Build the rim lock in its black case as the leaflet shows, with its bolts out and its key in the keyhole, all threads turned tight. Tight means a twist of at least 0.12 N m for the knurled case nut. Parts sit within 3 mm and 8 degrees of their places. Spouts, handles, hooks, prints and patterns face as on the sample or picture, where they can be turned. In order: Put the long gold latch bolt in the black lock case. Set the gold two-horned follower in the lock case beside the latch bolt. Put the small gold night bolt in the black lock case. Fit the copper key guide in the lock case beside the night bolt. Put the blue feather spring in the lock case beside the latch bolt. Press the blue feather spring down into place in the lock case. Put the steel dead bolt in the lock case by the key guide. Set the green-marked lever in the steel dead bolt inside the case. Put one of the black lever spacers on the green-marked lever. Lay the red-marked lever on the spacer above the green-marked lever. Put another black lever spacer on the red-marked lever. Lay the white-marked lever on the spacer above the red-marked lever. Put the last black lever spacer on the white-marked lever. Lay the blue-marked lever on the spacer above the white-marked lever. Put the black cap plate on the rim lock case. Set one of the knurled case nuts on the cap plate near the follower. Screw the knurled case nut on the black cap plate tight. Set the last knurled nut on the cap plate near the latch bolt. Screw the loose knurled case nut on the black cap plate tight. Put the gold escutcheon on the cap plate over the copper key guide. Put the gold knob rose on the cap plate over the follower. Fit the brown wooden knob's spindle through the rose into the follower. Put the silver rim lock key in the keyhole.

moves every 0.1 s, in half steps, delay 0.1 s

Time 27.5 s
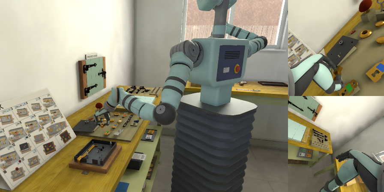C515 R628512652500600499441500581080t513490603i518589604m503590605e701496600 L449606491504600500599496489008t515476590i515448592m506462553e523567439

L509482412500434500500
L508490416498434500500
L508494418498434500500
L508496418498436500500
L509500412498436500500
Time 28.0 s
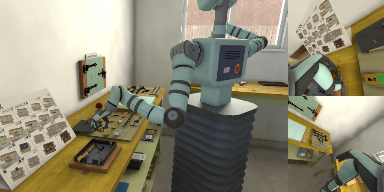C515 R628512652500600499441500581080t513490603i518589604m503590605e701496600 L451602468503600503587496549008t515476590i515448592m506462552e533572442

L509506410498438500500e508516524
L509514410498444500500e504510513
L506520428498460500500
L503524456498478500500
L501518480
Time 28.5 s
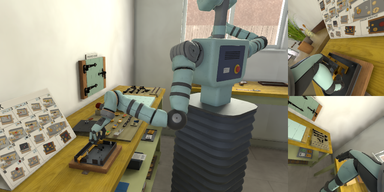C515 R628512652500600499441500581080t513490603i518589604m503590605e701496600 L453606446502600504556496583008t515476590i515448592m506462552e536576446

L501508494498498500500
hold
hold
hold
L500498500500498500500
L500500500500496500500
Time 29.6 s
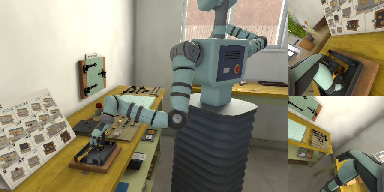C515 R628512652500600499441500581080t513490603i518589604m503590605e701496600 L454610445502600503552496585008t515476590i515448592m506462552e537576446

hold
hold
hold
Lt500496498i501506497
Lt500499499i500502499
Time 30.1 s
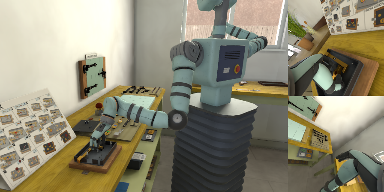C515 R628512652500600499441500581080t513490603i518589604m503590605e701496600 L454611445502600503552496585008t515475590i515448592m506462552e537576446

Lt500501500i500499500
Lt500502500
Lt500503500i500498500
Lt500503500i500498499
Lt499504500i499496500
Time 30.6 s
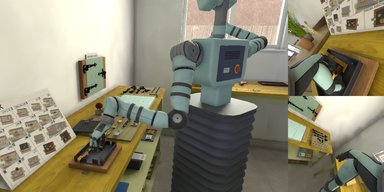C515 R628512652500600499441500581080t513490603i518589604m503590605e701496600 L454611445502600503552496585011t515477590i515446593m506462552e537576446

Lt499501500i499496500m500500502
Lm500501505
Li500499499
Lt500499500m500500505
Lm500500505
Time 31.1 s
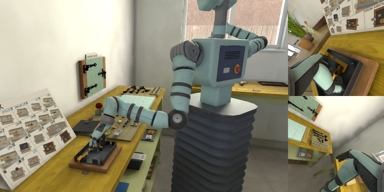C515 R628512652500600499441500581080t513490603i518589604m503590605e701496600 L454611445502600503552496585015t514480590i514442592m506463555e537576446

hold
L500496500m500501504
L501484504
L504472513500502500500
L514466535500508500500e508506512
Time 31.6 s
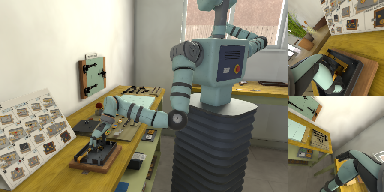C515 R628512652500600499441500581080t513490603i518589604m503590605e701496600 L454611445502600503552496585014t514479590i514442591m506463562e537576447

L526466561500514500500e517510519
L533472579498522500500e522514524
L538478588498526500500e527514523
L539484592500530500500e527510519
L539488594500534500500e524506514
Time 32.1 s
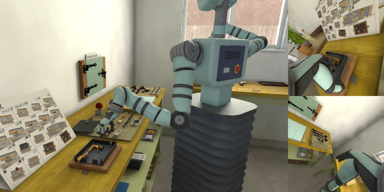C515 R628512652500600499441500581080t513490603i518589604m503590605e701496600 L461602462502600501565498576013t514479590i514442591m506464563e542579452

L539490594500536502500e516500499
L541494594500538502500e510498491
L541496592500538500500e505498497
L539496592500540500500e500500502
L539496594502540500500e493500503
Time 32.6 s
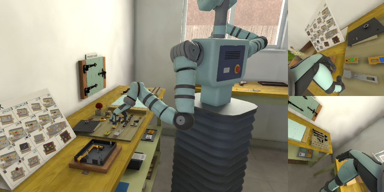C515 R628512652500600499441500581080t513490603i518589604m503590605e701496600 L473600488500600499587500550013t514479590i514442591m506464563e546580453

L541500594502540500500e489504506
L541502594502540500500e484504510
L539504594500540500500e479506515
L539504594500538500500e476506522
L539506592502536500500e475508528
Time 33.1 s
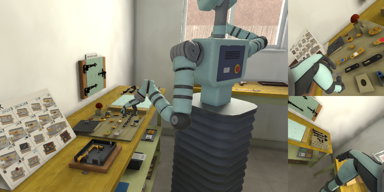C515 R628512653500600499441500581080t513490603i518589604m503590605e701496600 L483600511498600499598502518013t514479590i514442591m506464563e543581455

L539510592502532500500e476510534
L540514590502528500500e477512541
L537516583502524500500e479508541
L531522570502520500500
L519524544502512500500
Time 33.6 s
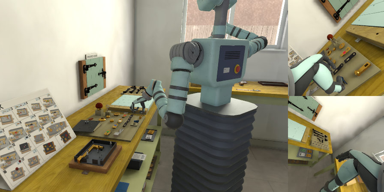C515 R628512653500600499441500581080t513490603i518589604m503590605e701496600 L495603536497600500599503488013t514479590i514442591m506464563e537583466

L507524519
L501514506500502498500
hold
hold
hold
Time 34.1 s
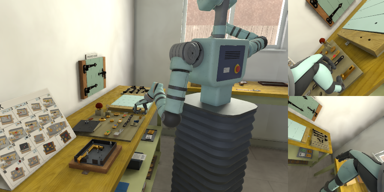C515 R628512653500600499441500581080t513490603i518589604m503590605e701496600 L498608545497600500598503481013t514479590i514442591m506464563e535584469

hold
hold
L499498496
hold
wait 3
Le516504503
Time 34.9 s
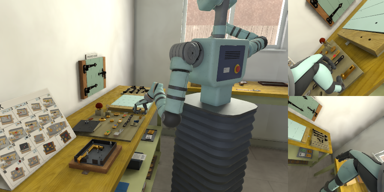C515 R628512653500600499441500581080t513490603i518589604m503590605e701496600 L498608545497600501598503481013t514479590i514442591m506464563e535584468

L498498498
hold
hold
L498500498
L500514498
L500526498500500502500
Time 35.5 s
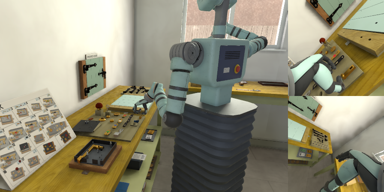C515 R628512653500600499441500581080t513490603i518589604m503590605e701496600 L498609545497600501598503481013t514479590i514442591m506464563e537584469

L500530498
L498528498502500500500
L498516498
hold
hold
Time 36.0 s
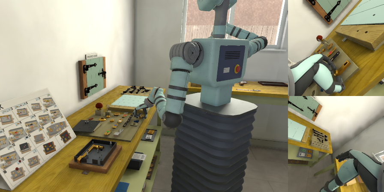C515 R628512653500600499441500581080t513490603i518589604m503590605e701496600 L498616545496600501598504481013t514479590i514442591m506464563e536583466

hold
Lt501495500i501505500
hold
hold
Lt500498500i500505500
Lt500499500i500505500
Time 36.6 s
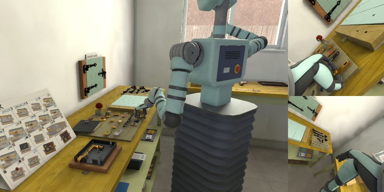C515 R628512653500600499441500581080t513490603i518589604m503590605e701496600 L498616545496600501598504481007t515474590i515447591m506464563e536583466

Lt500499500
Li500501500
Lt500499499i500502499m500500499
Lt500497498i501504498m500500498
Lt500495497i501506497m500500497
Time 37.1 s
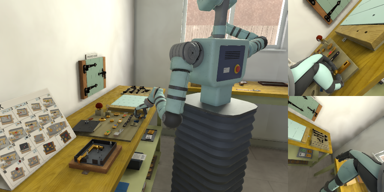C515 R628512653500600499441500581080t513490603i518589604m503590605e701496600 L498616545496600501598504481004t515474590i515450592m506464562e536583466

Lm500500497
Lt501493497i501507497m500500497
Lm500500497
hold
Lt501492497m500500497
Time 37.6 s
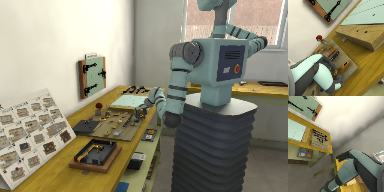C515 R628512653500600499441500581080t513490603i518589604m503590605e701496600 L498616545496600501598504481003t515473590i515452591m506464558e536583466

L498492498
L498486498m500500497
L497474491
L491462480
L482454461m500499499
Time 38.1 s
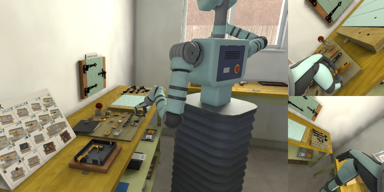C515 R628512653500600499441500581080t513490603i518589604m503590605e701496600 L498612544496600501598504481003t515473590i515451592m506464554e537583466

L472452437e495486455
L465458419e491478434
L461466408e491468421
L461472404e492458414
L464476403e493448408
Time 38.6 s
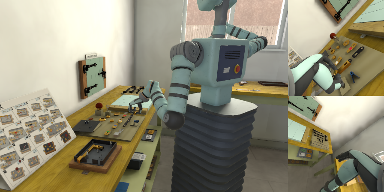C515 R628512653500600499441500581080t513490603i518589604m503590605e701496600 L489601524496600501598504480004t515473590i515451592m506463553e536579452

L464482403e496438406
L464484401e501428407
L466486401e509418412
L466488401e516412419
L468492401e522412431
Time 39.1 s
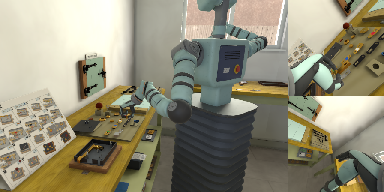C515 R628512652500600499441500581080t513490603i518589604m503590605e701496600 L479597497497600501598504480004t515473590i515451592m506463553e535560426

L468494399
L468494399
L470494400
L472496400e535440473
L472498402e543470487
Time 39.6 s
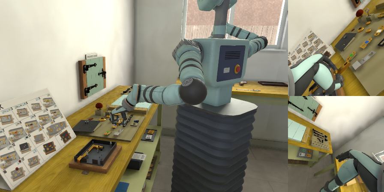C515 R628512652500600499441500581080t513490603i518589604m503590605e701496600 L472596472497600501598504480004t515473590i515451592m506463553e542536410

L472500400e545494497
L474504398e540502501
L476504399498498500500e530506503
L476506399e519512505
L476510399e513516506
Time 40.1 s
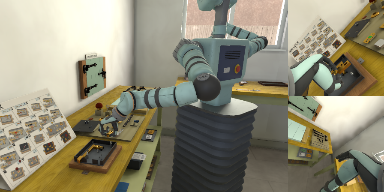C515 R628512652500600499441500581080t513490603i518589604m503590605e701496600 L464596441497600501598503481004t515473590i515451592m506463553e552532409

L478512401e508530512
L481516408e503542517
L486524416e496550522
L490528438e494550523
L495528469e494542521
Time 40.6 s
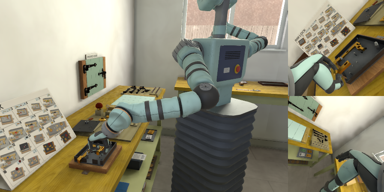C515 R628512652500600500441500581080t513490603i518589604m503590605e701496600 L459602415497600502598504481004t515473590i515451592m506463553e553541412

L498522489
hold
hold
hold
hold
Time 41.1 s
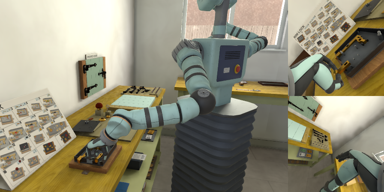C515 R628512652500600500441500581080t513490603i518589604m503590605e701496600 L458606412497600501598503481004t515473590i515451592m506463553e552546415

hold
L499498504
hold
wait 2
L500498502500502500500
L500500502
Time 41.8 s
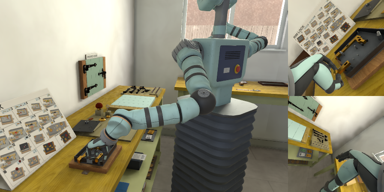C515 R628512652500600500441500581080t513490603i518589604m503590605e701496600 L458606413497600501598503481004t515473590i515451592m506463553e552546415

L498506502500502500500i501508496m500499499
L498510502
L500512500
L500512500
L500512502
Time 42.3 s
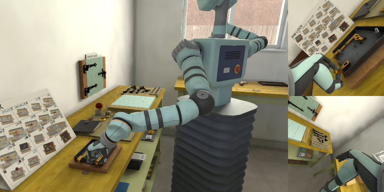C515 R628512652500600500441500581080t513490603i518589604m503590605e701496600 L458609413497600501598503480004t515473590i515452592m506462552e552548416

L500510502
L498504502
hold
L500498502
hold
Lt501494498i501506497
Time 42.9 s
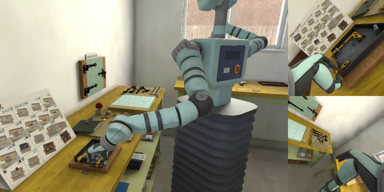C515 R628512652500600500441500581080t513490603i518589604m503590605e701496600 L458611413497600501598503480004t515473590i515452592m506462552e551549417

Lt500498499i500502499
Lt500501500i500499500
Lt500502500
Lt500502500i500498500
Lt500503500i500497500
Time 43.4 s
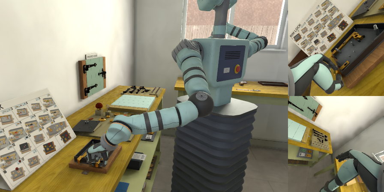C515 R628512652500600500441500581080t513490603i518589604m503590605e701496600 L458611413497600501598503480006t515475591i515450592m506462552e551549417

Lt500503500
Lt500501500i499496500m500501504
Lt500499500m500501505
hold
Lm500500505
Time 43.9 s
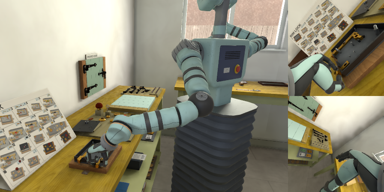C515 R628512652500600500441500581080t513490603i518589604m503590605e701496600 L458611413497600501598503480010t515477591i514446592m506463556e551549417

Lm500500505
hold
L498496502t500502500i500498500m500501503
L497482506
L495468517
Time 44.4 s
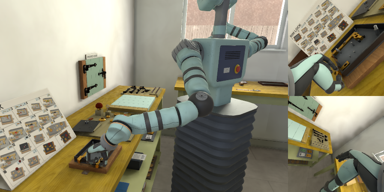C515 R628512652500600500441500581080t513490603i518589604m503590605e701496600 L458610413497600501598503480010t515477590i514445592m506463562e551549417

L486462544500502500500
L478464571500504500500
L473470591500504500500e481506503
L469474602500506500500e472516509
L468480606500508498500e461520514
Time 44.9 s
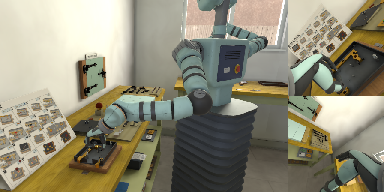C515 R628512652500600500441500581080t513490603i518589604m503590605e701496600 L453602430496600500597504477012t515478590i514443592m506464562e549547415

L468486606500508498500
L468488606500508500500
L470490605500508500500
L470492606500508498500
L468494606500508498500
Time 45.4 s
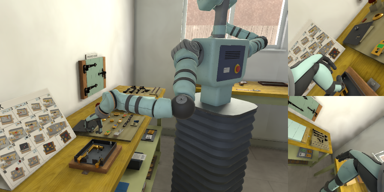C515 R628512652500600500441500581080t513490603i518589604m503590605e701496600 L446599456497600500596503471012t515478590i514443592m506464562e536553421

L468494606500510500500e438530544
L468496604500510500500
L470498605502508498500
L470498605502508498500
L470502605500508500500
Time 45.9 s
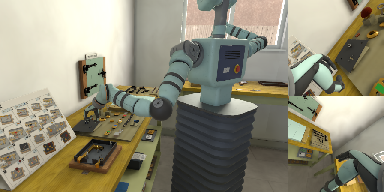C515 R628512652500600499441500581080t513490603i518589604m503590605e701496600 L437598489499600500593501463012t515478590i514443592m506464562e519560433

L468502604500508500500
L470504605500508500500
L471506603500508500500
L471510603500508500500
L471514603500506500500
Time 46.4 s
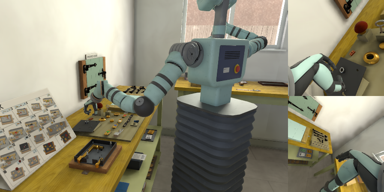C515 R628512652500600499441500581080t513490603i518589604m503590605e701496600 L429600515499600500590500456012t515478590i514443592m506464562e502564453

L474520593502506500500
L479526580
L485528550500502500500
L494526521
L501516504
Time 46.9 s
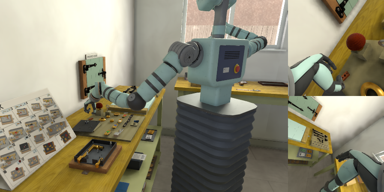C515 R628512653500600499441501581080t513490603i518589604m503590605e701496600 L422608539500600499588499452012t515478590i514443592m506464562e494565474

hold
hold
hold
hold
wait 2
L501496496
